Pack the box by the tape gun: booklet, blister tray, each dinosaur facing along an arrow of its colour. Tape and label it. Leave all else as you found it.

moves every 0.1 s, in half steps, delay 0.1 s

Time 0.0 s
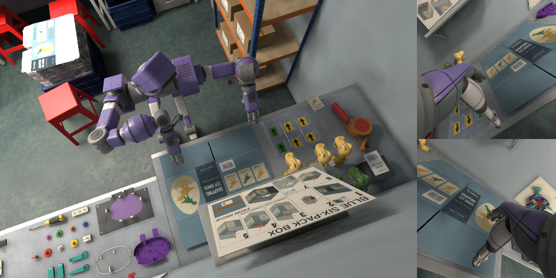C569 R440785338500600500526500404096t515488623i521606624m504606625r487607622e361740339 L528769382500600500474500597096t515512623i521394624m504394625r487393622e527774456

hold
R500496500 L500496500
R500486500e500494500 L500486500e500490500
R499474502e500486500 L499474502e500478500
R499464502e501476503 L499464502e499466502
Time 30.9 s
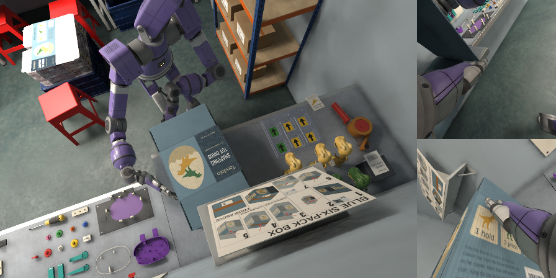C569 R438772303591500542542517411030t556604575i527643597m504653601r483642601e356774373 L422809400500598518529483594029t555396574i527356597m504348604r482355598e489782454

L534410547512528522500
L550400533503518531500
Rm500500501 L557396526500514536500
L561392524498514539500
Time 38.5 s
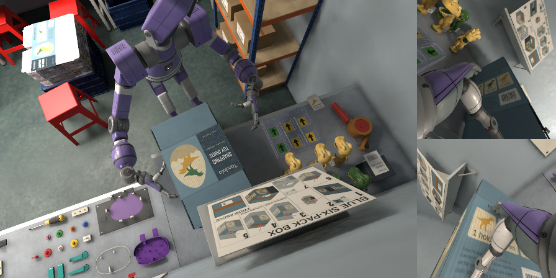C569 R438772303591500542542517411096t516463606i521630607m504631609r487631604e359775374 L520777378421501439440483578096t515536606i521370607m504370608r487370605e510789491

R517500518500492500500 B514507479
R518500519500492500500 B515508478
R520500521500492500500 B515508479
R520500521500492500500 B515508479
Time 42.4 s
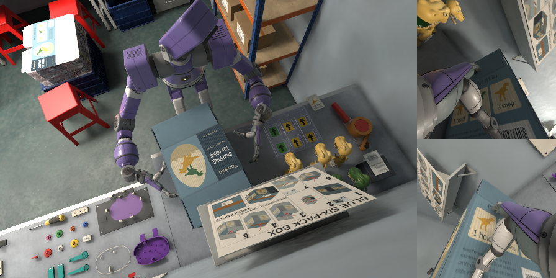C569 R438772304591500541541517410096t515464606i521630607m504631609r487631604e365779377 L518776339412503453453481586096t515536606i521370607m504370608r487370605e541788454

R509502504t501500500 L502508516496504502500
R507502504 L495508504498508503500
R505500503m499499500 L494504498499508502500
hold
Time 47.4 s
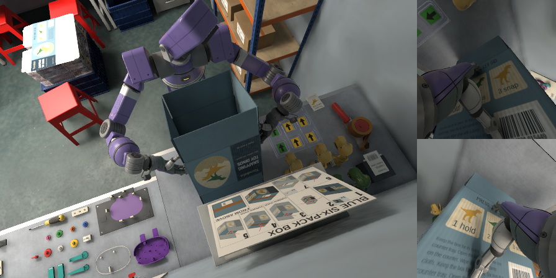C569 R459746315594501534506598481096t516463606i521630607m504631607r487631604e365751356 L528746341407502464491402518096t516537606i521370607m504368607r487370605e563759428

R534522525539502514500 L512522508538504516500
R532522524535502512500 L509522508536504514500
R527516521528502509500m500492505 L504516505527504513500m500511505
R522510517520502506500 L499510502518502509500
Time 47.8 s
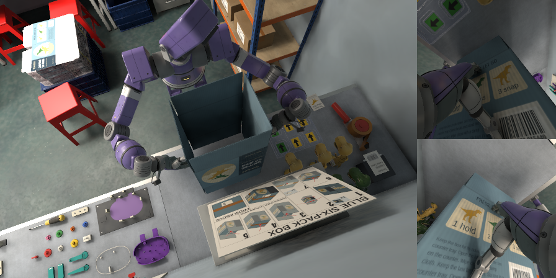C569 R463751319595501533495599509096t515463605i521630607m504631607r487631604e371751353 L533751343406502467501401490096t516537606i521370607m505368607r487370605e563756424

R517506511512500503500 L493506500511502505500t500497503e502494494
Rt499504504
Lm499511506
Rm499491505
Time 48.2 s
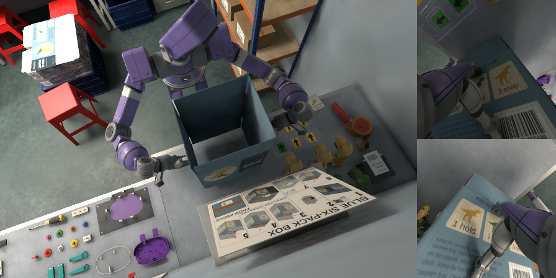C569 R464752320595501532493598516096t515463606i521630607m504631608r487631604e372752352 L534752344405502468504402483096t515537606i521370607m504369607r487370605e564754423

Lm499512506
R514500507 L489500495m500512506
R514502507 L491502496t500496502e501498503
R514506507t500504503 L489506495m500512506e502496504
R514512507500500500500m500490505 L490512493e502496504
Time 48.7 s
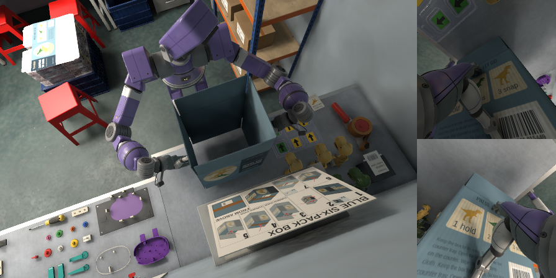C569 R464753320595501532493598516096t515463606i521630607m504631608r487631604e372752352 L534753344405502468503402483096t515536606i521370607m504370608r487370605e564754423

R516516508501502498500 L492514494499502504500m500511506
R515514510 L492512494t500497503
R514512507 L489512495t500498502
R513510506 L486512496m501511506
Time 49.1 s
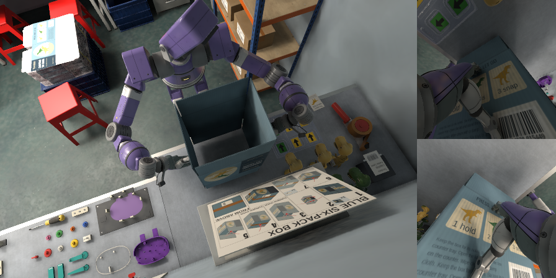C569 R465756320595502531493598517096t515463606i521630607m504631608r487631604e372753353 L535756343405502469503402483096t515536606i521370607m504370608r487370605e564753424

R513510506 L486510496
R513508506m499490505 L486508496t501499502
R513504506501500498500m499489505 L486504496
hold
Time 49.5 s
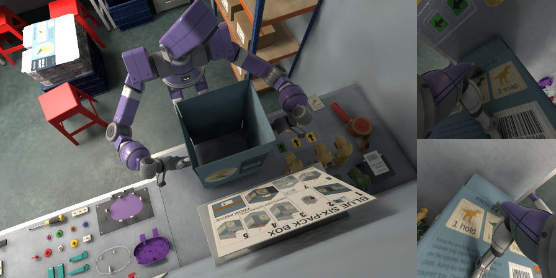C569 R465759320595502531493598516096t515463606i521630607m504631608r487631604e372754354 L535759343405502469503402482096t515536606i521370607m504370608r487370605e564754424

R513500506 L486498496t501498501
hold
R513498506
Lm500510505
hold
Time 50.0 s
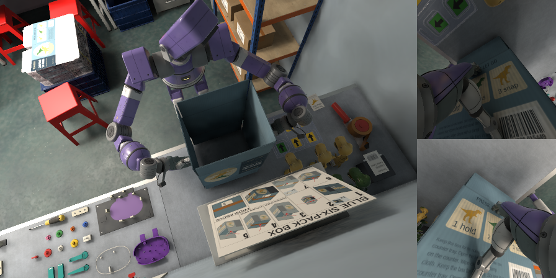C569 R465759320595502531493598517096t515463605i521630607m504631608r487631604e372755354 L535759343405503469503402482096t515536606i521370607m504370608r487370605e564754424

R507496504m500489506 L494496498t500499501
R497496501 L503496502
R482498495 L517496507
R466498489 L531498511
R463500487t500498499m500504498 L535500512t500501500m500496498
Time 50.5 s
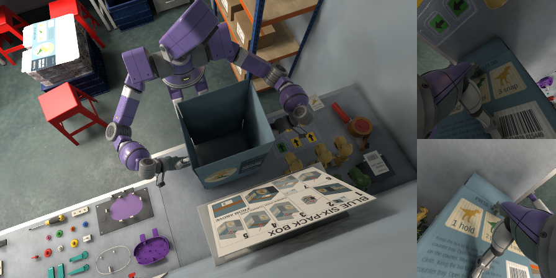C569 R463759320595501532493598517096t515466608i521630607m504622613r487631604e371754354 L537759344405501469504402483096t516536606i521370607m504378612r487370605e564754424

R469500489t500497498m500509496 L531500511500500500500m500491496
R483500493m500509495 L519498508m500491496
R492500497 Lm500495497
Rt500499499
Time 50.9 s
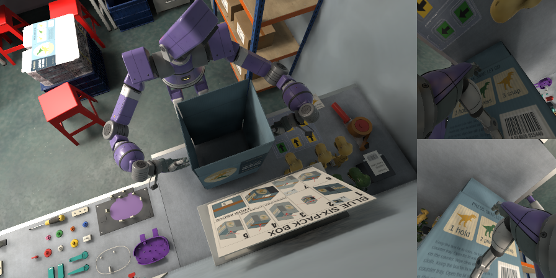C569 R457759318595501531493598517096t515464607i521630607m504628610r487631604e368754355 L543759346405501469505402483096t515536606i521370607m504372610r487370605e565752425

hold
hold
R495498497496496499500 L502498501497502498500
R486496493490492501500 L504494505490506493500
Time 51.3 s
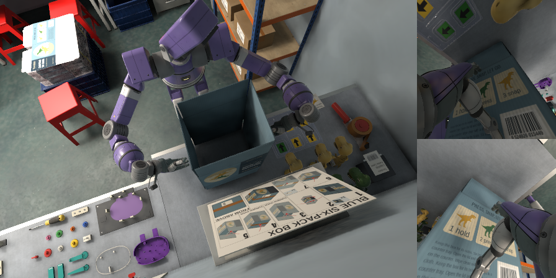C569 R456759318595501532493598517096t515464606i521630607m504630608r487631604e368754356 L543759346405501469504402483096t515536606i521370607m504370608r487370605e565752425

R471492486479484503500 L507484512479512488500e511484517
R456490480467476502500 L508476520468518483500e517474528
R445486475457468503500 L512470525460522478500
R435486471452462504500 L514466529453526473500
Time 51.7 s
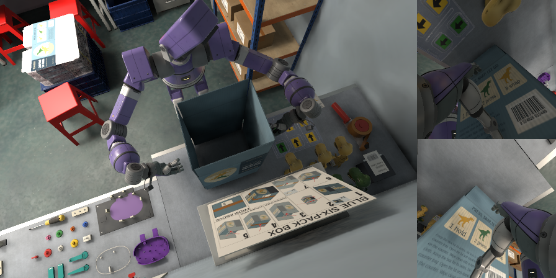C569 R448757315589510544491600496096t515464606i521630607m504630608r487631604e367751354 L545755350402506479493400502096t515536606i521370607m504370608r487370605e567749429

R433486470452460504500 L514466529451528472500
R432484472449460504500 L514468529453528473500
R431484473447460503500 L513474531455526474500
R432486476447458503500 L513480528457526474500
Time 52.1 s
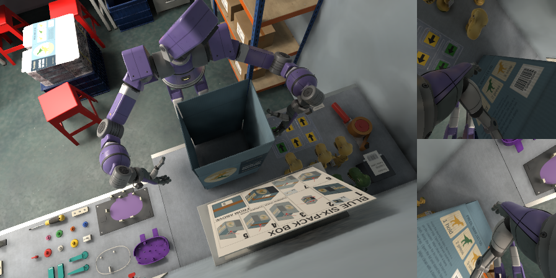C569 R433755309573532561496590457096t515464606i521630607m504630608r487631604e366744353 L548748357403522494478411540096t515536606i521370607m504370608r487370605e570746436

R432486479448458506500 L513482528459526475500
R434486480448458506500 L513484528459526475500
R437486482449458504500 L511486527459526475500
R443484484449460504500e467480517 L509484526461526476500
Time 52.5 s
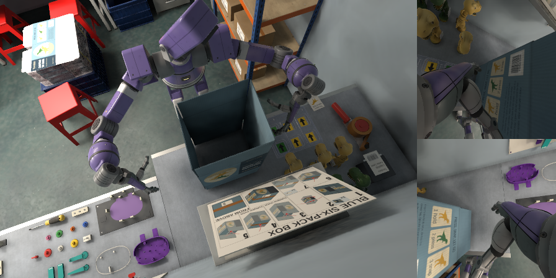C569 R417753304551559562512567427096t515464606i521630607m504630608r487631604e362739354 L551745363409540503473434570096t515536606i521370607m504370608r487370605e571744444

R453480488452462504500 L509482526459526475500e503488538
R465476491453460505500 L508480524456528476500
R482472495455460503500 L506476523455530474500
R494468498456462504500 L506476521452530471500
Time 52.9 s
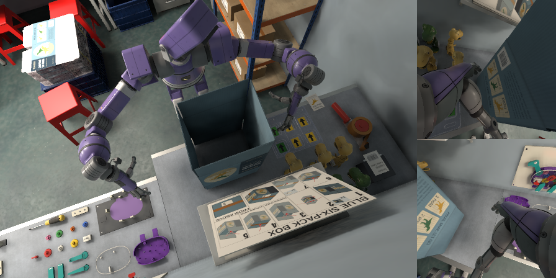C569 R407749301532582549535538414096t515464606i521630607m504630608r487631604e356736358 L553742369419559505481466592096t515536606i521370607m504370608r487370605e572742452

R499468502459466504500 L502476518456528473500
R501470503464468503500 L501478517458526477500
R501478503473474501500 L503484514468522483500
R502484501482482502500 L502490508479516488500
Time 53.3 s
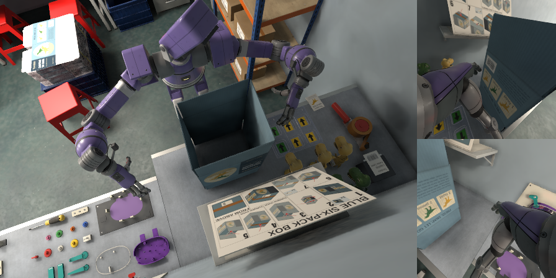C569 R407743301519594529556514418096t515464606i521630607m504630608r487631604e353735360 L554737373433574497497501600096t515536606i521370607m504370608r487370605e570746455

R500492500490490501500 L501492506488508492500
hold
R500500500
R500500500500500500500 L498502499500500500500
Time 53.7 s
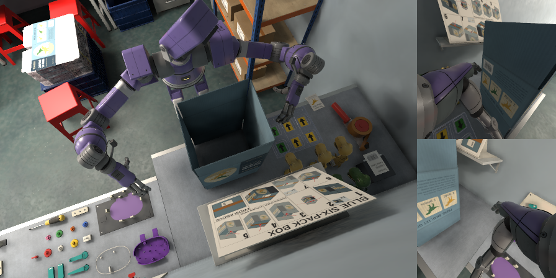C569 R406741300517596524561509421096t515464606i521630607m504630608r487631604e352734361 L555736374436577495503508600096t515536606i521370607m504370608r487370605e570748455

hold
L500500500
B500502500
B501506498
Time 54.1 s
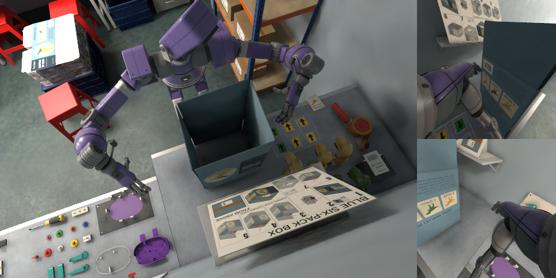C569 R407741300517596524561508421096t515464606i521630607m504630608r487631604e352734361 L555736373436577495503508600096t515536606i521370607m504370608r487370605e570748455

B503512496
B504518495
B505524494
B506528492
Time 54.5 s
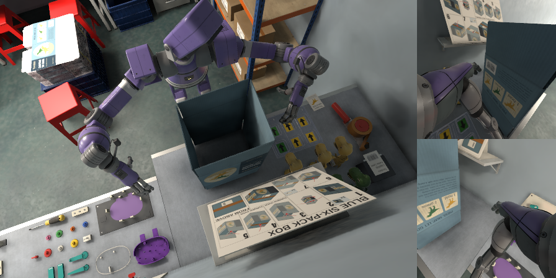C569 R411741301518596524560508420096t515464606i521630607m504630608r487631604e356734362 L560736373436577496504508600096t515536606i521370607m504370608r487370605e575748454

B507531491
B508533491
B508535491
B508535490
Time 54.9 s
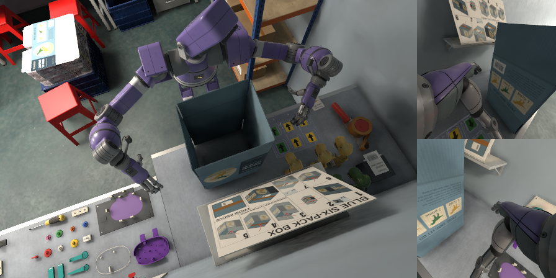C569 R421741304518596523558508419096t515464606i521630607m504630608r487631604e367734365 L572736371436577498506508599096t515536606i521370607m504370608r487370605e588748452

B508534491
B507531492
B506527492
B505523493
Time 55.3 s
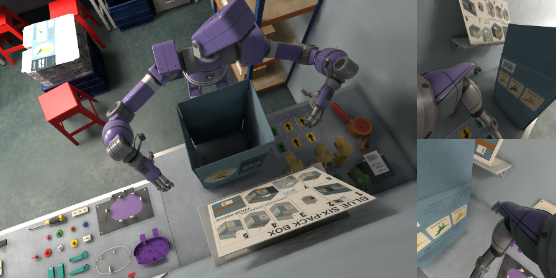C569 R433741305519596523556509417096t515464606i521630607m504630608r487631604e380734369 L585736368436577499509508599096t515536606i521370607m504370608r487370605e604748449

B504519495
B503514496
B502508498
hold
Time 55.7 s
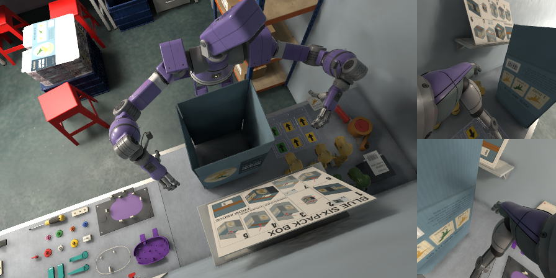C569 R438741306519596522554509416096t515464606i521630607m504630608r487631604e388734371 L592737367436577500511508599096t515536606i521370607m504370608r487370605e613748447

hold
hold
hold
hold
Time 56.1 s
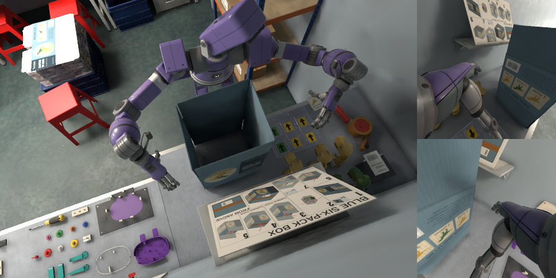C569 R438741306519596522554508416096t515464606i521630607m504630608r487631604e388734371 L591736367436577500511508599096t515536606i521370607m504370608r487370605e613748447

R501494503497498501500 L502482501497502493500
R498488503497494501500 L500460500493504486500
R497480508494490501500 L500442500490506479500
R499478509493488500500 L502430501489508473500e515424503
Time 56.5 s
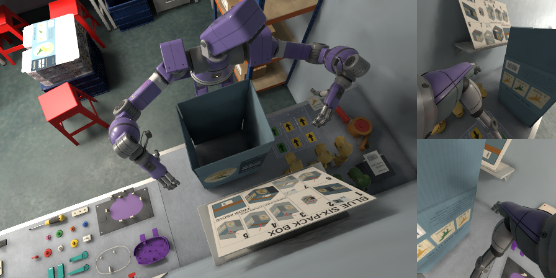C569 R438740307518596521557507418096t515464606i521630607m504630608r487631604e388734371 L592731367442581499513511599096t515536606i521370607m504370608r487370605e614744447

R499476509492488502500 L503424502486508471500e512424501
R496476509492488502500 L503430502486508474500e505454482
R499476509493488500500 L504432501486508474500
R498478506494488501500 L503432499488506475500
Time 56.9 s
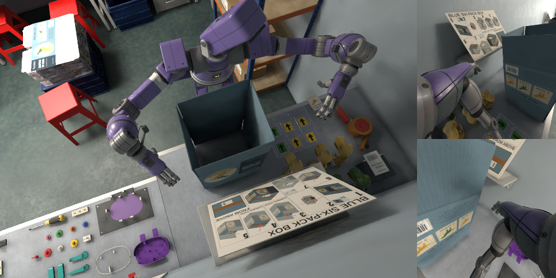C569 R437734309515597516564503423096t515464606i521630607m504630608r487631604e388732371 L593716367460591494523516596096t515536606i521370607m504370608r487370605e617730445

R497476508492488502500 L502424501487508472500
R497468512490484501500 L499408502484512466500
R496460517487478501500 L492400502486516459500
R495454518486474503500e504492498 L472416498497524464500e475418433
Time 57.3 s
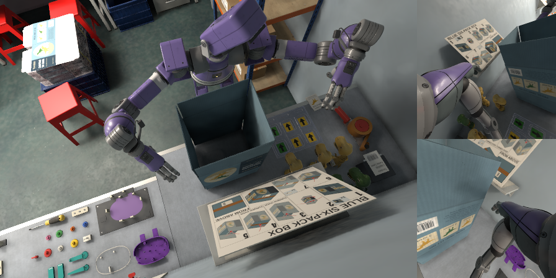C569 R437728311513599511573498431096t515464606i521630607m504630608r487631604e389731370 L594698367482597486534519592096t515537606i521370607m504370608r487370604e615724429

R496450521483470503500e506480492 L450442496513530473500e475410462
R493444524482466505500 L428470493531536479500e471406476
R492442526482464505500e503468495 L413494490539538485500e469414482
R491442528479462506500e499458502 L410508491538536489500e467432478
